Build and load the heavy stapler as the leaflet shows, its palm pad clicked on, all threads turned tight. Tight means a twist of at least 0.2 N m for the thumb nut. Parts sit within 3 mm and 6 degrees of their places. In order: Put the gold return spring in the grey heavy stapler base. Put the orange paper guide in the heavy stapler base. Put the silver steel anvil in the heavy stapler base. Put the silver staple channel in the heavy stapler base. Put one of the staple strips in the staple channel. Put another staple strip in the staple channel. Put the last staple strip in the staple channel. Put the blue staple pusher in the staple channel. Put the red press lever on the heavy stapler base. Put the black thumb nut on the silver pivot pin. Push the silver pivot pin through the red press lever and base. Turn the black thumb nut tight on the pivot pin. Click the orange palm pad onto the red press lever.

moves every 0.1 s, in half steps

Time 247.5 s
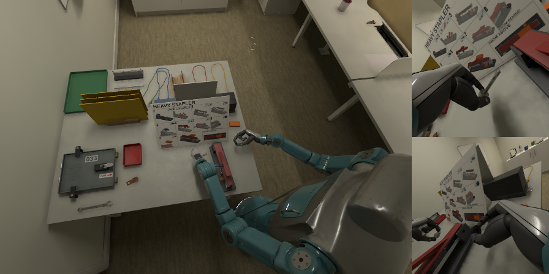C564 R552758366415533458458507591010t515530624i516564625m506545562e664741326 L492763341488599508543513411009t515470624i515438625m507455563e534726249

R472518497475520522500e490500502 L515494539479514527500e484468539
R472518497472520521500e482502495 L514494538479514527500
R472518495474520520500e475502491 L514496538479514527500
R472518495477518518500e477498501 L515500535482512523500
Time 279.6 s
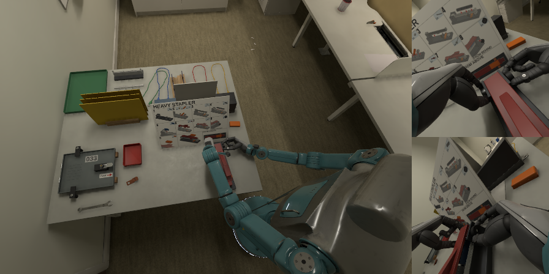C564 R534764363404500473474526593009t511529625i520562626m506545569e651739331 L514763357516599504526500403008t517469624i517437625m507455563e537718265

Rt509513496
Rt504500500i497501500
R500500500500500500500t503498500i499504500
Rt501497500i499505500
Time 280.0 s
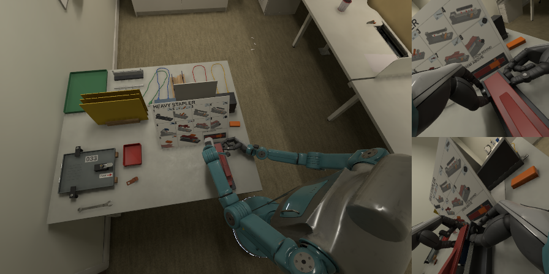C564 R534764363404500474475526593013t516527625i515564625m507545569e651739331 L514763357516599504526500403008t517469624i517437625m507455563e537718265

Rt497497500i502504500
Rt491500500i509501500
Rt486504500i514497500
Rt486507500i514493500
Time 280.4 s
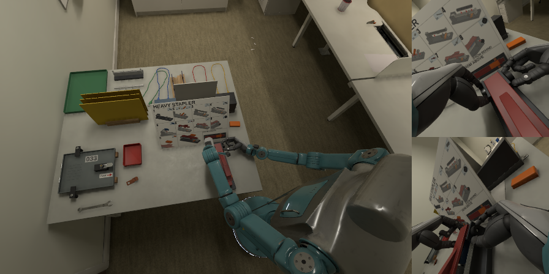C564 R534764363404500474475526593015t508526625i523566625m506545569e651739331 L514763357516599504526500403008t517469624i517437625m507455563e537718265

Rt492508500i507492500
Rt501510499i499491499
R499500498t508512498i494488497
Rt509511498i493489496
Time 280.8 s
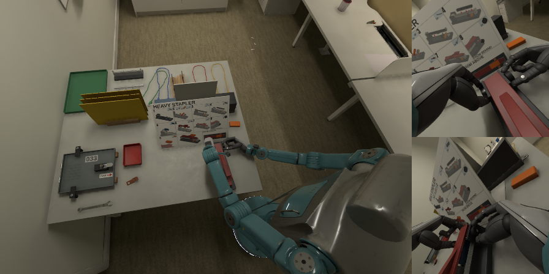C564 R534764363404500474475526593002t502535624i529558625m506545569e651739331 L514763357516599504526500403008t517469624i517437625m507455563e537718265

Rt510507499i495491497
Ri495492497
Rt511507499i495492497
Rt511507498i493492496
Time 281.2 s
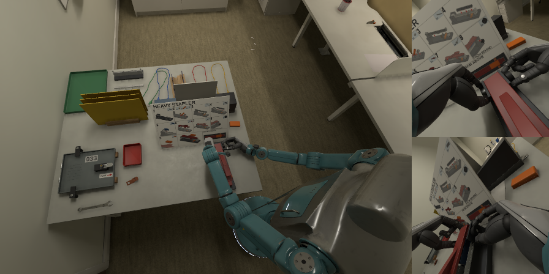C564 R534764363403500474475526593004t504533624i527559626m506545569e651739330 L514763357516599504526500403008t517469624i517437625m507455563e537718265

Rt512508497i493492496
Rt512509497i493491496
Rt512511496i495490496
Rt511512497i496489497
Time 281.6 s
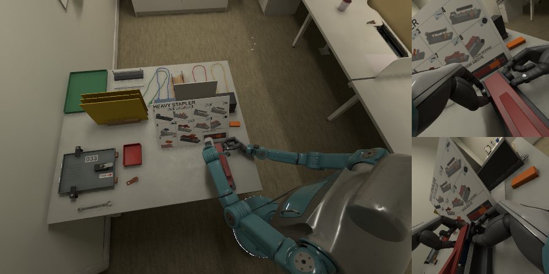C564 R534764363403500474475526593010t511529625i519563625m506545569e651739331 L514763357516599504526500403008t517469624i517437625m507455563e537718265

hold
Rt504499499i498502500
Rt502496500i499505500
Rt499497500i500505500
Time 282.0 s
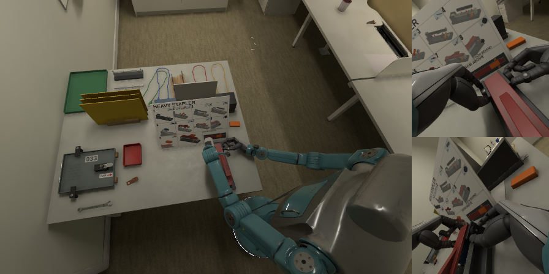C564 R534764363403500474475526593014t517526624i515565625m507545569e651739330 L514763357516599504526500403008t517469624i517437625m507455563e537718265

Rt493499500i506502500
Rt487503500i512498500
Rt485507500i515494500
Rt489508500i510493500
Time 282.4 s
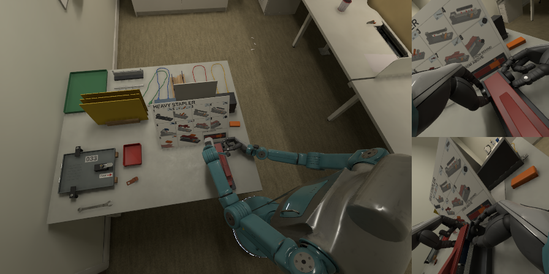C564 R534764363404500474475526593012t505527625i526564625m506545569e651739330 L514763357516599504526500403008t517469624i517437625m507455563e537718265

Rt498509499i503492499
Rt506511499i496490498
Rt509512498i493488496
Rt510507499i494491497
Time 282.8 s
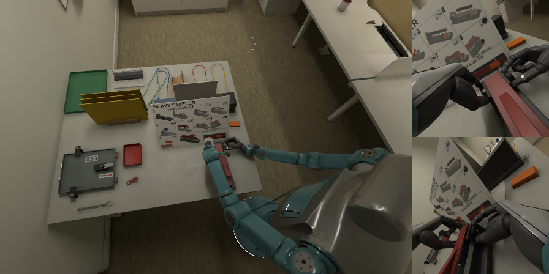C564 R534764363404500474475526593002t502535624i529558625m506545569e651739330 L514763357516599504526500403008t517469624i517437625m507455563e537718265

Ri494491497
Rt511507499i494491497 L501500502
Rt511508498i494491496
Rt511509497i493491496
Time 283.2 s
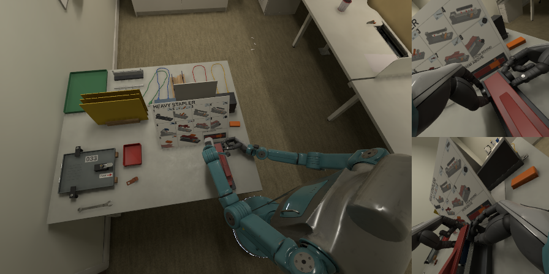C564 R534764363403500474475526593005t505532625i526560626m506545569e651739330 L514763357516599504526500403008t517469624i517437625m507455563e537718265

Rt511510497i493491496
Rt511511496i494490496
Rt510512496i496489496
Rt508513496
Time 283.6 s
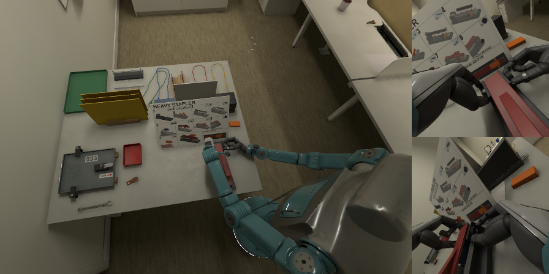C564 R534764363403500474475526593010t514529625i517563625m506545569e651739330 L514763357516599504526499403008t517469624i517437625m507455563e537718265

Rt503500499i498501500
Rt502497499i499504500
Rt501496499i499505500
Rt496497500i503503500
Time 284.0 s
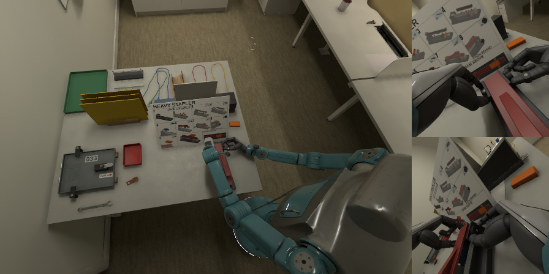C564 R534764362403500474475526593014t517526624i515565625m507545569e651739330 L514763357516599504526500403008t517469624i517437625m507455563e537718265

Rt489500500i510500500
Rt484505500i514496500
Rt486508500i513494500
Rt494509500i506492500
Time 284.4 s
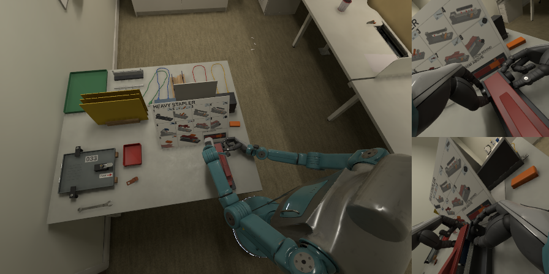C564 R534764362404500474475526593010t502529624i529563625m506545569e651739330 L514763357516599504526500403008t517469624i517437625m507455563e537718265

Rt503511500i498490499
Rt509512499i494488497
Rt511507499i494491497
hold
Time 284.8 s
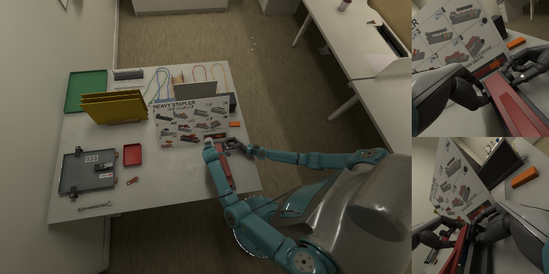C564 R534764363404500474475526593000t503536624i529557625m506545569e651739330 L514763357516599504526500403008t517469624i517437625m507455563e537718265

Rt510506499i494492497
Rt510507498i494492496
Rt511508498i493492496
Rt512509497i493492496
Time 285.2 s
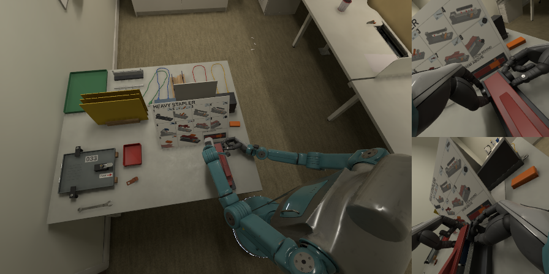C564 R534764363404500474475526593005t505533624i526559625m506545569e651739331 L514763357516599504526500403008t517469624i517437625m507455563e537718265

Rt512510497i494491496
Rt511511497i495490497
Rt510512497
Rt505500499i497500500
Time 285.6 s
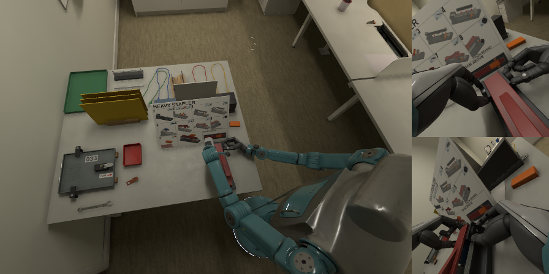C564 R534764363403500474475526593010t514529625i517563626m506545569e651739331 L514763357516599504526499403008t517469624i517437625m507455563e537718265

Rt503497500i498503500
Rt502496499i498505499
Rt499497500i501504500
Rt492499500i507502500
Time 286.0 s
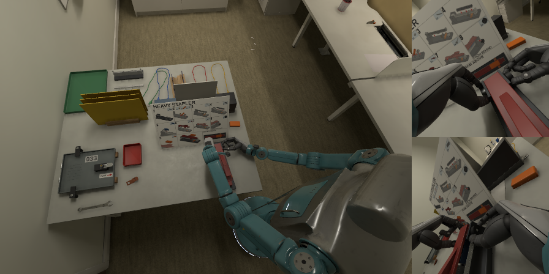C564 R534764362404500474475526593016t517525624i515566625m507545569e651739330 L514763357516599504526500403008t517469624i517437625m507455563e537718265

Rt486503500i513497500
Rt485507500i514494500
Rt491508500i509492500
Rt499510499i501491499
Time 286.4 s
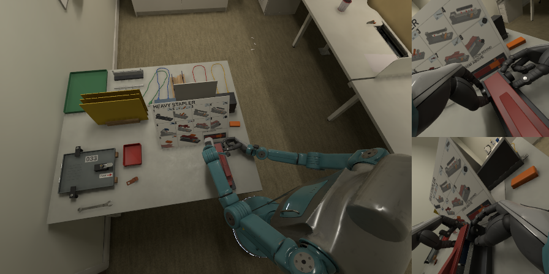C564 R534764363404500474475526593008t501530625i530561625m506545569e651739330 L514763357516599504526500403008t517469624i517437625m507455563e537718265

Rt507512499i495489498
Rt509512498i493488496
Rt510507499i494491497
Ri494492497
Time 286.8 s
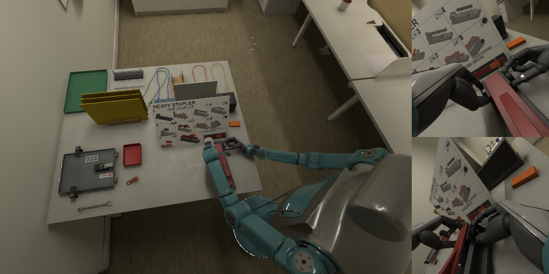C564 R534764363404500474475526593001t503535624i529558625m506545569e651739330 L514763357516599504526500403008t517469624i517437625m507455563e537718265

Rt511507499i494492497
Rt511507498i494492496
Rt512508497i494492496
Rt512509497i493491496
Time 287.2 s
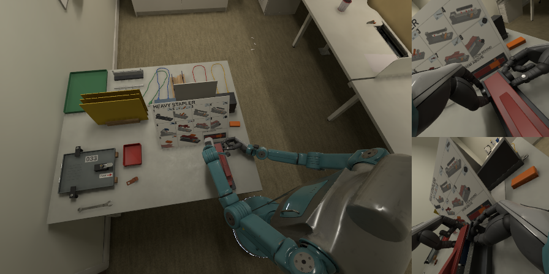C564 R534764363403500474475526593007t507531625i524561625m506545569e651739330 L514763357516599504526500403008t517469624i517437625m507455563e537718265

Rt512511496i494490496
hold
Rt509513496i498489497
Rt504500500i498502500
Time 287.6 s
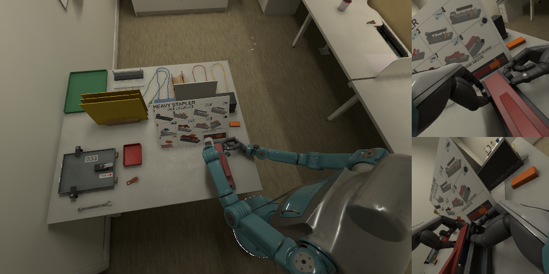C564 R534764363403500474475526593011t515528625i516563625m506545569e651739330 L514763357516599504526499403008t517469624i517437625m507455563e537718265

Rt503497500i498505500
Rt500497500
Rt495498500i505502500
Rt488502499i511499500
